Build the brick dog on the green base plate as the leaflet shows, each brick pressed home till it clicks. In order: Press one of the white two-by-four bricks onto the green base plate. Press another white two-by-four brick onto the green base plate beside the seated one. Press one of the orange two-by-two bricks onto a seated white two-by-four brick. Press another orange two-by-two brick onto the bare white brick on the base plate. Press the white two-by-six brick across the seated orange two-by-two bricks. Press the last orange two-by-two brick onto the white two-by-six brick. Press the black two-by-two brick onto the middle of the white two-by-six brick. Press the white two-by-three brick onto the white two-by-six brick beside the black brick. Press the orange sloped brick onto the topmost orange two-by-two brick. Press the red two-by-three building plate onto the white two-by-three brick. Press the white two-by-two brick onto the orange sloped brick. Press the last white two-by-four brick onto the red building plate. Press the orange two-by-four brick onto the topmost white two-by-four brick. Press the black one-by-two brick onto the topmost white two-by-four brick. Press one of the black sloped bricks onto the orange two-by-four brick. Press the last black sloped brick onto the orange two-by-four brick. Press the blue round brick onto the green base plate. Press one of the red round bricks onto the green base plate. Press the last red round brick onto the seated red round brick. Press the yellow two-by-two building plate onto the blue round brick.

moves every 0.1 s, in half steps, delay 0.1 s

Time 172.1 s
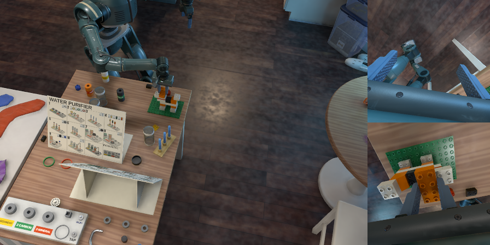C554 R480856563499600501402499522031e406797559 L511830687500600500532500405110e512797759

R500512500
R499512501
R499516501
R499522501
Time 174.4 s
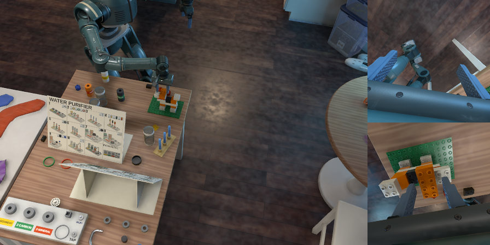C554 R479852562498600501402498519048e405796559 L511830687500600500532500405110e512797759

R423422433500468500500
R415428427500464500500
R412434424500462500500
R411438423500462500500e423470490
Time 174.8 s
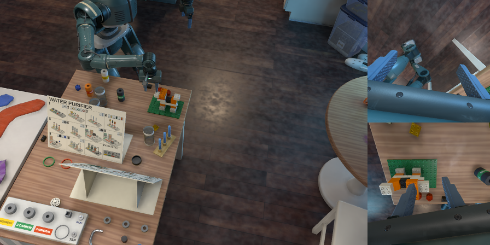C554 R463836548500600501400500497048e391789554 L511830687500600500532500405110e512797759

R411440423500462500500
R409440421499462501500
R409440421499460501500
R409440421501460501500
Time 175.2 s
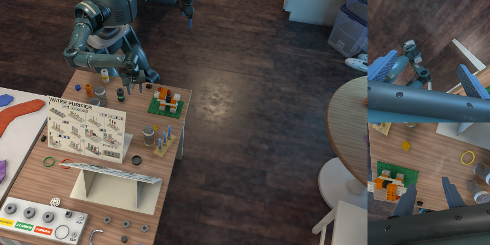C554 R444823532499600501405500469048e375784553 L511830687500600500532500405110e512797759

R411440423501462501500
R408442423499462501500
R402450426497460500500
R394462429499460501500
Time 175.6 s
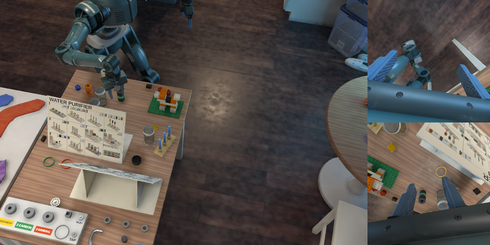C554 R424811516499600501417500444048e366781554 L511830687500600500532500405110e512797759

R387478434499462501500
R382492443500464500500
R377510452500466500500
R373524459499468501500
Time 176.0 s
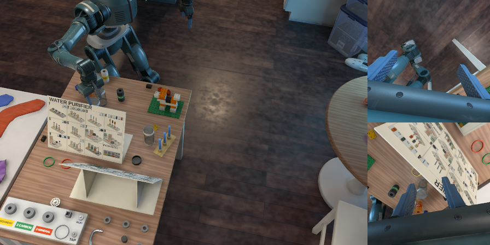C554 R400807503500600502435501424048e357780555 L511830687500600500532500405110e512797758

R375536466499470501500
R378542471499472501500
R377544473500474500500
R375546474500474500500
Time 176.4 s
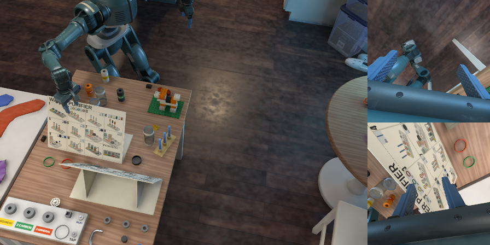C554 R377813497499600501450500413048e345784559 L511830687500600500532500405110e512797759

R378546474500474500500
R378548474499474501500
R381558480499474501500
R386570487499476501500
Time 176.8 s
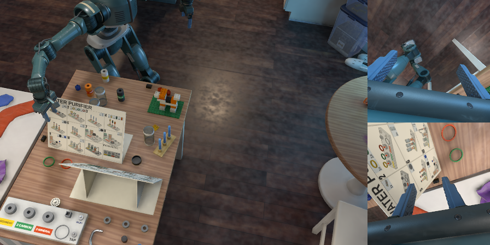C554 R348824492499600501469501405048e337787563 L511830687500600500532500405110e512797759

R399584496500482500500
R414598506500488500500
R437612519
R458620529497500500500
